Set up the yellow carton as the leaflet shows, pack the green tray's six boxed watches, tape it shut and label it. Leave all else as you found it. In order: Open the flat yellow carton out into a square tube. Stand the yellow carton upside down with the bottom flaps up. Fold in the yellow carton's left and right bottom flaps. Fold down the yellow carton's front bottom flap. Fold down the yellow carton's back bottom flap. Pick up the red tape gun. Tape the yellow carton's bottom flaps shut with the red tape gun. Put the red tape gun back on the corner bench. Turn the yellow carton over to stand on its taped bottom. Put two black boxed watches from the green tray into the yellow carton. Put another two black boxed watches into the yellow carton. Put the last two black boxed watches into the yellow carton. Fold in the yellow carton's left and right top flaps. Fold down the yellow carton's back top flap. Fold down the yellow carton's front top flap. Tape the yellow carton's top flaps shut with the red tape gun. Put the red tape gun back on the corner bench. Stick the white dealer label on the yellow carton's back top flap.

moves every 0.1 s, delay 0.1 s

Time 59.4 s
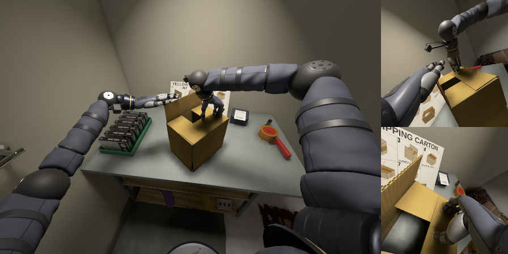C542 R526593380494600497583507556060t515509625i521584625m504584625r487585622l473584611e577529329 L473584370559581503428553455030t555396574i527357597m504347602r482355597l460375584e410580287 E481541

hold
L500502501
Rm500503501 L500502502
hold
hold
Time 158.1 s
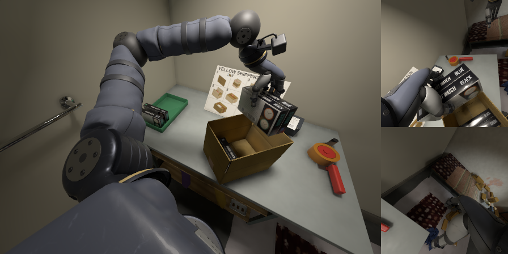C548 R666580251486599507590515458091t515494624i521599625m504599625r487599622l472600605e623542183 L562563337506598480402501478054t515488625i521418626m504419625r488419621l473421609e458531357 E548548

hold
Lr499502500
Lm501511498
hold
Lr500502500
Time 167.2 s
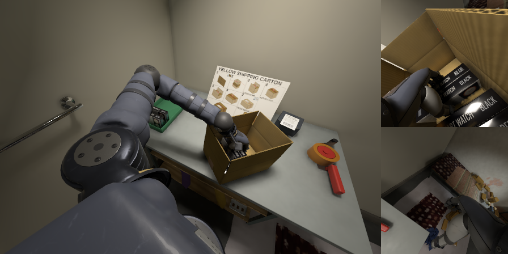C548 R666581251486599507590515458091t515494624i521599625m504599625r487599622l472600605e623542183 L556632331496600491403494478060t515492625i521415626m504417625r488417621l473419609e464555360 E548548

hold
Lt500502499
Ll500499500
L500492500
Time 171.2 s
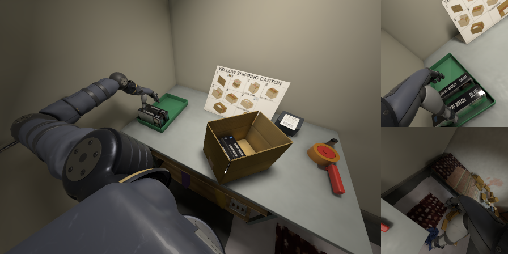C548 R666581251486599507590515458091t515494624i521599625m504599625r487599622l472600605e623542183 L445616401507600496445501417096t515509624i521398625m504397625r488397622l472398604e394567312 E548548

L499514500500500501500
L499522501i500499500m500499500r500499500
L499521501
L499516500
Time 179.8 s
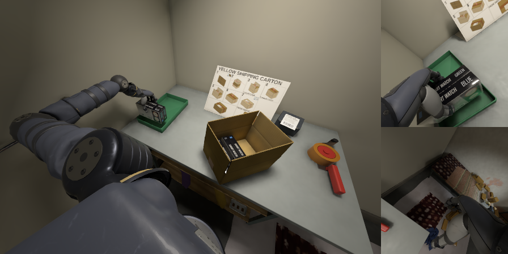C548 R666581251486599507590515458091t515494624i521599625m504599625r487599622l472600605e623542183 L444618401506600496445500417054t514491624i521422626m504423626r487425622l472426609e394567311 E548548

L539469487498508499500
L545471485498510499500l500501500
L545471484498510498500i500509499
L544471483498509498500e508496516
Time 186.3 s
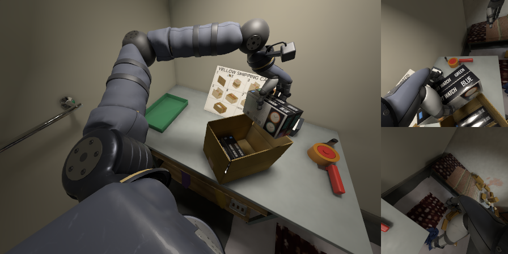C548 R666581251486599507590515458091t515494624i521599625m504599625r487599622l472600605e623542183 L570568337506597478402502480054t515491624i521422625m504423625r487425622l473426609e465531358 E548548

L499523504501500500500
L498521507503500501500
L499523503506500502500e503501500
L502528497507500502500e508500500
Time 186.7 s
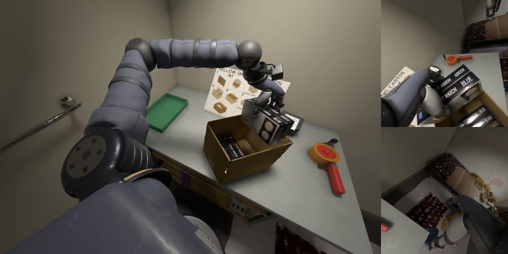C548 R666581251486599507590515458091t515494624i521599625m504599625r487599622l472600605e623542183 L570578338506598479402502481054t515491624i521422625m504423625r487425622l473426609e464536358 E548548

L508537494507500502500r501503500e515504501
L511546495506500502500e519510502
L511551497505500502500l499500500
L508552498503500501500r500504500
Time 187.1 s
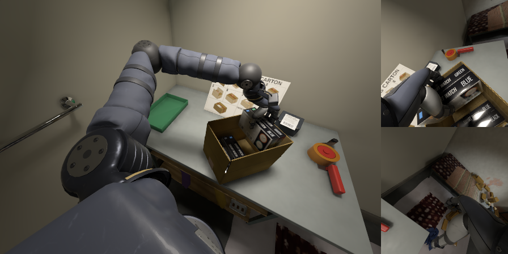C548 R666580251486599507590515458091t515494624i521599625m504599625r487599622l472600605e623542183 L573594337503599489402501481054t515491624i521422625m504423625r488425622l473426609e470537359 E548548

L504552499
L501550500l501501500e509522501
L500540500r500505499l501501500
L500529500
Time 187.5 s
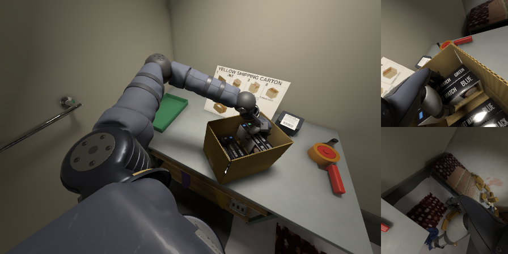C548 R666581251486599507590515458091t515494624i521599625m504599625r487599622l472600605e623542183 L575616337502600492402500481054t515491624i521422625m504423625r487425623l472426609e476547359 E548548

L501523500
L501521500
L501519500
L501515500
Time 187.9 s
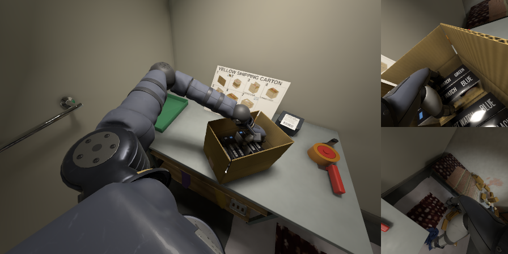C548 R666580251486599507590515458091t515494624i521599625m504599625r487599622l472600605e623542183 L575628337502600492402501481054t515492624i521422625m504424626r487425622l472426609e477553360 E548548

L501508500
Lm500508498
Lm500509497
L500503501500500501500
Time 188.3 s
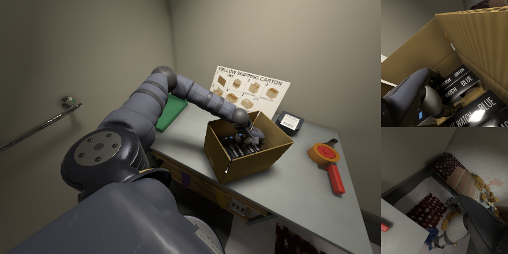C548 R666580251486599507590515458091t515494624i521599625m504599625r487599622l472600605e623542183 L575631337503600492402501481053t515492624i521422625m504424626r487425622l472426609e478555360 E548548

hold
hold
hold
hold
hold
hold
Lt499477497
hold
hold
Lm501508498
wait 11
Lt498477497
hold
hold
Ll499500500
Li500508499
hold
Ll501500500
hold
hold
Ll500501500
hold
hold
hold
hold
hold
hold
Lr501504499
Lm500509497
hold
hold
Lr500503500
hold
hold
Lr500504499
hold
hold
hold
hold
hold
L501500500500500500500
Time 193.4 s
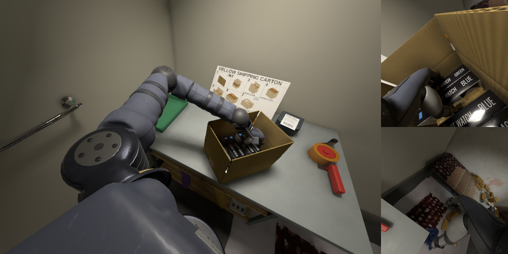C548 R666580251486599507590515458091t515494624i521599625m504599625r487599622l472600605e623542183 L575631337503600492402501481054t515492624i521422625m504424625r487425622l472426609e478555360 E548548

hold
hold
L500501501
L500500500
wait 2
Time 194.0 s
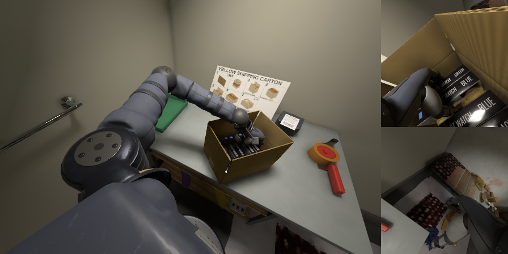C548 R666580251486599507590515458091t515494624i521599625m504599625r487599622l472600605e623542183 L575631337503600492402501481054t515492624i521422625m504424625r487425622l472426609e478555359 E548548

hold
hold
Lm501509497
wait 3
L500501500t499488500i500504500m500504499r500502500
L501502501500500501500t500501500i500501500m500501500r500501500
L501503501t500502500i500498500m500499500r500498500l500498500
Lt500502500i500497500m500497500r500497500l500497500
Lt500502500i500496500m500495500r500495500l500495500
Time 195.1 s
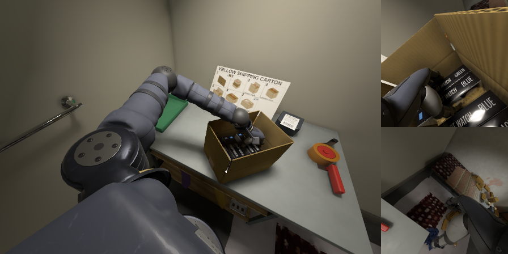C548 R666580251486599507590515458091t515494624i521599625m504599625r487599622l472600605e623542183 L575631337502600493402501481057t515495624i521421625m504424626r487424622l472426609e479555360 E548548

Lt500503500i500494500m500490500r500491500l500493500
Lt500502500m500489499r500491500l500488500
Lt499500500m500489499
Lm500492499
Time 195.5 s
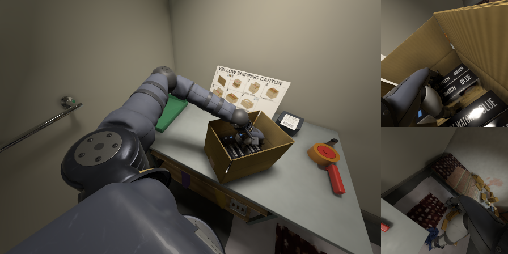C548 R666580251486599507590515458091t515494624i521599625m504599625r487599622l472600605e623542183 L575632337502600492402501481066t515497624i521415625m504416625r487415622l472415609e478556359 E548548

Lt500499500m500493499
L501494501t500499500
L501485501
L500476500m500497500
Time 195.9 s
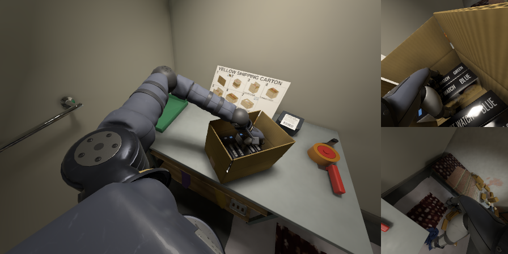C548 R666580251486599507590515458091t515494624i521599625m504599625r487599622l472600605e623542183 L575631337502600492402500481067t515495624i521414625m504412625r487414622l472412609e478555359 E548548

L497471499
L490466499m500499500
L481463498t500499500m500503500e477480501
L475460498t500498500m500504500e471479500
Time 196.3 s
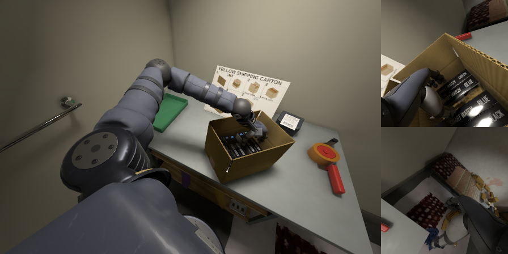C548 R666581251486599507590515458091t515494624i521599625m504599625r487599622l472600605e623542183 L572618337502600492402500481068t515495624i521414625m504410625r487414622l472412609e474550360 E548548

L473460498e468481499
L474466501501498501500
L476478508505494501500
L480489513506493502500
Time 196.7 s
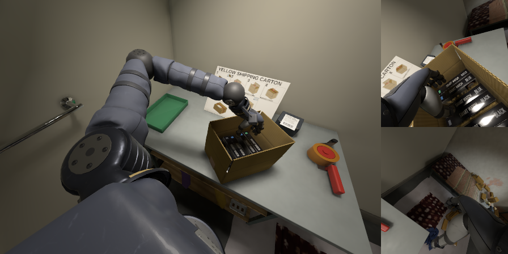C548 R666581251486599507590515458091t515494624i521599625m504599625r487599622l472600605e623542183 L561603337502600494402501479064t515493624i521414625m504413625r487414622l472412609e462543360 E548548

L485495517504494501500
L489498518502497501500
L492499518
L495499515
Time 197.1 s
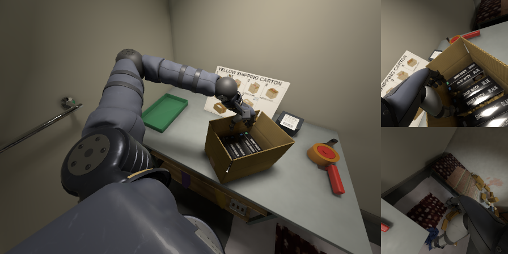C548 R666581251486599507590515458091t515494624i521599625m504599625r487599622l472600605e623542183 L555601344501600500404501472064t515493624i521414625m504413625r487414622l473411609e454542359 E548548

L498500508
L503500491
L510500469l497500500e520493502
L515500452
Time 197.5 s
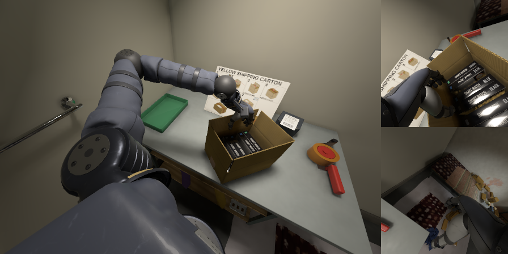C548 R666581251486599507590515458091t515494624i521599625m504599625r487599622l472600605e623542183 L555601344501600500404501472064t515493624i521414625m504413625r487414622l473412609e453542358 E548548

L517500446l499500500
L516500447
L514500452l501500500
L512500459e540494496
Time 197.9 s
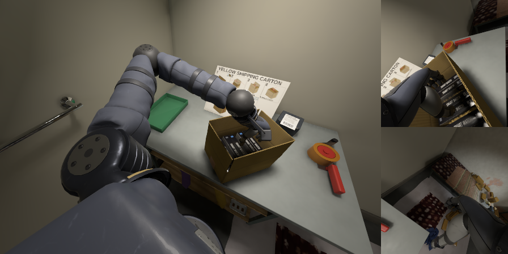C548 R666581251486599507590515458091t515494624i521599625m504599625r487599622l472600605e623542183 L562600322500600500404500472064t515493624i521414625m504413625r487414622l472412609e468539359 E548548

L510500467
L507500478
L503500489
L497497505
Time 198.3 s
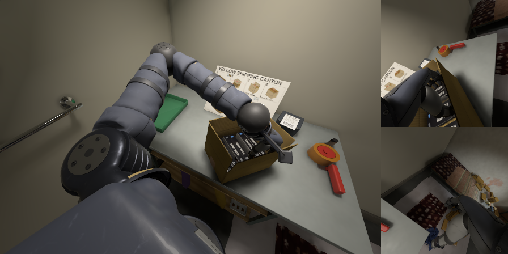C548 R666581251486599507590515458091t515494624i521599625m504599625r487599622l472600605e623542183 L565600310500600500404500471064t515493624i520414625m504413625r487414622l473412609e482538358 E548548

L492493524
L489485534i501500500
L489477534
L491470528e471486498
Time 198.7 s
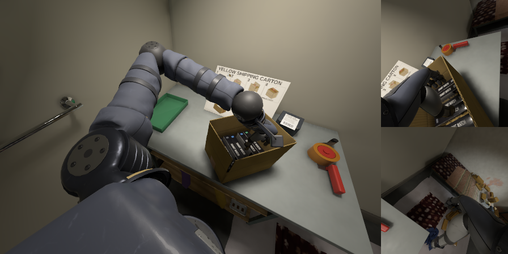C548 R666580251486599507590515458091t515494624i521599625m504599625r487599622l472600605e623542183 L562596320501600500404500472064t515493624i521414625m504413625r487414622l473412609e474537359 E548548

L494464520
L497469512
L498484504
L499496501
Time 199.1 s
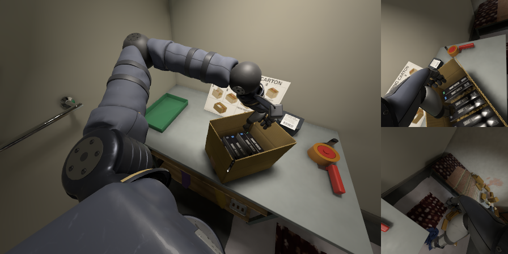C548 R666580251486599507590515458091t515494624i521599625m504599625r487599622l472600605e623542183 L560583327501600500404501472064t515493624i521414625m504413625r487414622l473412609e464532358 E548548

hold
hold
hold
hold
B498500507
